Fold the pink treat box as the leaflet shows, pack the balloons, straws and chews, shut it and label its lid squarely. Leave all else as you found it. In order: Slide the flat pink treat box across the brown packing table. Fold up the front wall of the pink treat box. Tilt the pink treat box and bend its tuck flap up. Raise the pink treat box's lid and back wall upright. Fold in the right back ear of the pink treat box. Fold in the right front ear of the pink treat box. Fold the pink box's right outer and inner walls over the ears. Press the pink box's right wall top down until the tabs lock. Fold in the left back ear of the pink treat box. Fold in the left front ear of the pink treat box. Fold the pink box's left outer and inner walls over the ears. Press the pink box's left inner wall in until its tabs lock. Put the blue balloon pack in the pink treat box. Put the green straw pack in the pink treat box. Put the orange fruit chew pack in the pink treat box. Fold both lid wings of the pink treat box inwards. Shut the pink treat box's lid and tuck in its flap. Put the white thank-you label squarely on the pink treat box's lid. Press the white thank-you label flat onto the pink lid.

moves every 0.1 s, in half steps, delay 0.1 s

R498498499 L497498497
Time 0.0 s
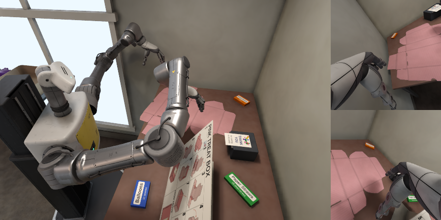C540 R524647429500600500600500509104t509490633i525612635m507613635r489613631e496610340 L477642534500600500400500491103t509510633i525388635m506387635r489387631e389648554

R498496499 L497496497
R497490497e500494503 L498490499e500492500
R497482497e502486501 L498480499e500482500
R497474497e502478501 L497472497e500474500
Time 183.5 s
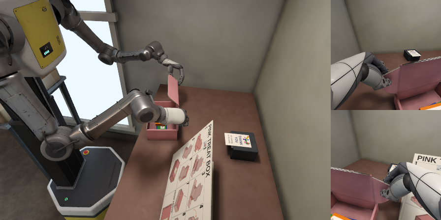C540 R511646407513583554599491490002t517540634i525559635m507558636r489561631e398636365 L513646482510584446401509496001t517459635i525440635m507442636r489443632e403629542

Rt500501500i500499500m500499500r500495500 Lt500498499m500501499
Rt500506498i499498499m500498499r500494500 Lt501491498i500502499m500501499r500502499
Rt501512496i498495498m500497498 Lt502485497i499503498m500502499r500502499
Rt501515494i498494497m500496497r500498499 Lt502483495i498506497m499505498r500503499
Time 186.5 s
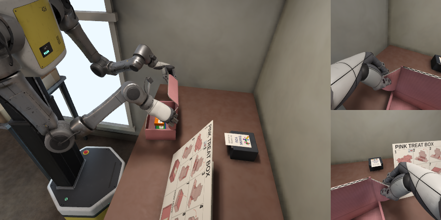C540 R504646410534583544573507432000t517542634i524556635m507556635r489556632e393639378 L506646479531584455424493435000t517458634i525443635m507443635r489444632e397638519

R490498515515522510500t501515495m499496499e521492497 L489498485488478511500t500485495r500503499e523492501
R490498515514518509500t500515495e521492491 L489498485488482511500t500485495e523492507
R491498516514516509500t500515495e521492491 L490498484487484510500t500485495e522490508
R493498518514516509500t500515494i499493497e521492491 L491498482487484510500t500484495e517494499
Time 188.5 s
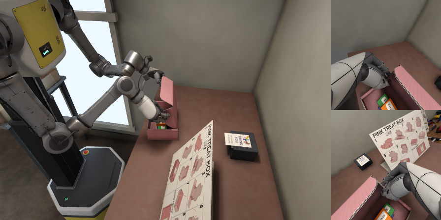C540 R495649418554569548541528413006t517541634i527563637m507562638r488554631e385641375 L496649471551569449454472416006t517459635i526435636m507437638r489447631e389640521

R471532512504494483500t500514495 L469532487496506483500t501485495r500501500
R473534511504494483500t500514495i496486495e446506480 L472534490497506482500t501485495
R474536509503494481500t501514495r500499499e450504479 L475536492496506481500t501485496
R476538506501494483500t501514496 L475536495497508482500t501485496r500501500
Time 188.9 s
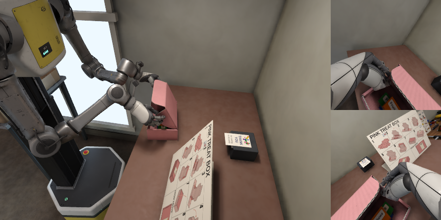C540 R489654419563560549546522414006t517540634i526563637m507561637r488553631e373643372 L490654471561561449451479416006t517459635i526435637m507438637r489447631e377642523

R479538503501492483500t501514496 L477536496497508482500t501485496
R480540502500492482500t501515496i498486496 L479538500499508483500t501484495
R480540499497490482500t501515495 L480540502500508482500t501484495r500501500
R484532500499490486500t501516495 L484532500502508486500t501484494i497514495m500511495
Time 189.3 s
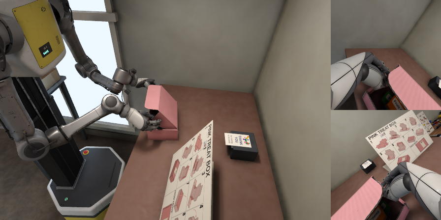C540 R485660418570552549550514414006t517539635i526562637m507561637r488552630e364643370 L487660472567553448446486417006t517460635i526436636m506439637r489448631e366643525

R493520502t501516495 Lt502484494
R497510503501496498500t502516495 L497506495498506499500t502484495i497512496r500501500
R499506504t502516495 Lt502484495i497512496
R499504504500496503500t502516495
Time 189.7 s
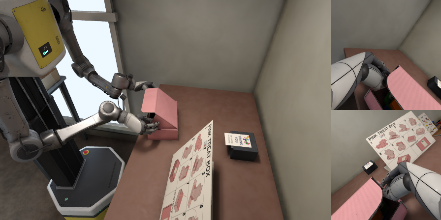C540 R484663418572548550552510415006t517539635i527561637m507560637r488552630e361643369 L485663472569550448445490417005t517460635i525437636m507440636r489449631e364643525

Lt502483495i498513496
hold
R499504504502492501500t502514496m500491496r500501501 L500500494499498502500t502485496i499511497r500499500e507500498
R500504503502488501500t502513496i497488496 L500500494499486502500t502486496i499510497m499510496e502504473
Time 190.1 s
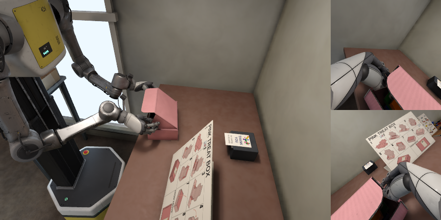C540 R484663418572548550552510415006t517539635i527561637m507560637r488552630e361643369 L485663472569550448445490417005t517460635i525438636m508439636r489450631e364643525

R500504503500486503500 L500500494498476499500t502487496
R500504500500484503500t502513496i497489496 L501500496498472499500t502489497
R499504502502486501500t501507498i498494498m499496498 L501500496499478502500i498508497
R499504502502490501500t500501500i501500500m499500500 L501500498t501491497i498508496
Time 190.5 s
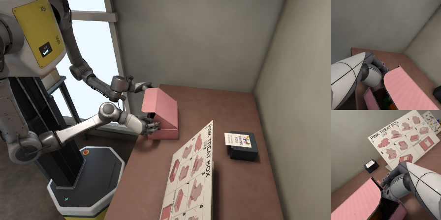C540 R484663418568549554558510419008t516536635i526561637m507560637r488553631e362642365 L486663473578549461461490409001t517458635i525440636m507442636r489449631e364644513

R497502503i501501500m500501500r500501500 Lm499507497
Rt500502499i500501500m500501500 L500500503i499507498
Rt500502499m500502500r500502500 Li499506498
Rt500500499i499500500r500502500
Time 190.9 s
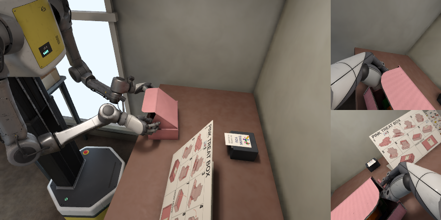C540 R484663418567548556560510420012t516535635i527565637m507562637r488554631e362642364 L486663473578550463463489408000t517458635i525441635m507442636r489449631e364644513

Rt499497500i499503499m500505500r500505500
Rt499494499i499507498m500508499r500511500
R488492492t499493499i499511499m500508499r500509499e497496482
R471480478t500497499i499507498m500505499r500509500
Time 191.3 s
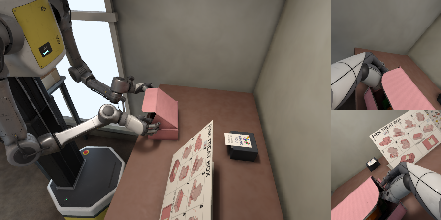C540 R484664418566549557560511421022t515531635i526570636m507568636r488563631e362642362 L486663473578550462463489408000t517458635i525442635m507442636r489449631e364644513

R462470455t500501500i499501499r500507501
R469468434i500497499m500500499
R481476439i500497501e480480444
R492488467i500498501e493488465
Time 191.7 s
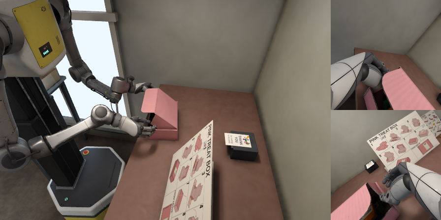C540 R478658408566549557560511421025t515530634i525573635m507571635r488571631e356638352 L486663473578550462463489408000t517459635i525442635m507443636r489449631e364644513

Re501496490
Ri500499500
Li499504499
L499500502
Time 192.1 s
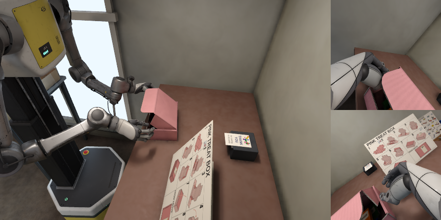C540 R478657405566549557560511421024t515531634i525571636m507571635r488571632e356638351 L486663473578550462463489408000t517459635i525442635m507443636r489449631e364644513

hold
hold
hold
R507458511491486498500
R514418517484472497500e561474437
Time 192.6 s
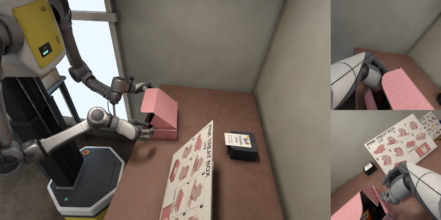C540 R478655406565549558563509423024t515531634i525571636m507571635r488571632e357637349 L486663473578550462463489408000t517459635i524442635m507443636r489449631e364644513

R520396520479466498500e585462418
R521398518477466496500e594452420
R522400521478466495500e598446428
R523400525480466496500e602438435
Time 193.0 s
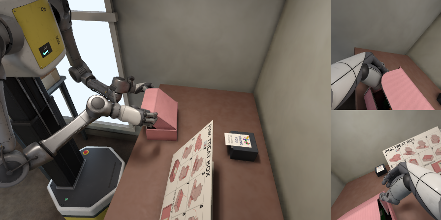C540 R482635410552557564579496439024t515531634i525571636m507571635r488571632e376628333 L486663473578550462463489408000t517459635i524442635m507443636r489449631e364644513

R525406529479466498500e607432444
R527414533479466498500e607428454
R535426540478466495500e607428467
R542438546478466495500
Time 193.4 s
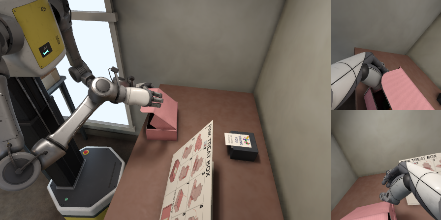C540 R488618417538566565591486461024t515531634i525571636m507571635r488571632e398614324 L486663473578550462463489408000t517459635i524442635m507443636r489449631e364644513

R550460555480466496500
R555480562480466496500
R555506562480466496500
R549530557480466496500
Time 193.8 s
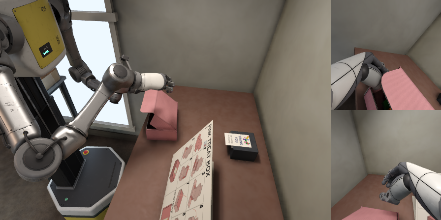C540 R498614429524575562597479487024t515531634i525571636m507571635r488571632e417603327 L486663473578550462463489408000t517459635i524442635m507443636r489449631e364644513

R541552548480468496500e557468522
R535566540478468495500
R528578535478466495500
R524586531480466496500
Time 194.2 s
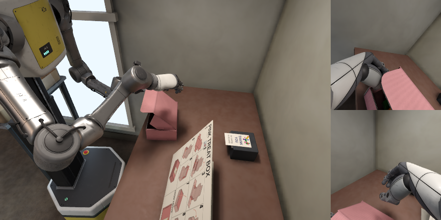C540 R505627437513583554596476514024t515531634i525571636m507571635r488571632e428597331 L486663473578550462463489408000t517459635i524442635m507443636r489449631e364644513

R521592528480468496500
R519596527480468496500e541482538
R518598525480468496500
R516594524480468496500
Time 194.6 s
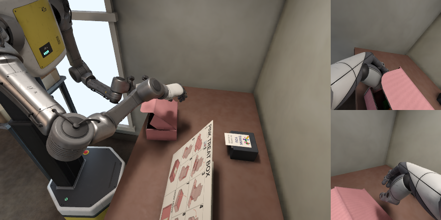C540 R509647442504590543589478539024t515531634i525571636m507571635r488571632e436593338 L486663473578550462463489408000t517459635i524442635m507443636r489449631e364644513

R501576517484478497500
R488552511491488498500
R485530506 Li500503499
R489516504
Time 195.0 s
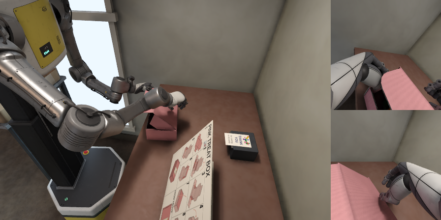C540 R509659445501593537584480551024t515531634i525571636m507571635r488571632e439594343 L486663473578550462463489408000t517459635i524442635m507443636r489449631e364644513

R494506500
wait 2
Rt500499500 Lt501493498i499502499m499505497
Lt500498499i500501499m500502499
Lt500501500i500499500m500499500
Lr500499500
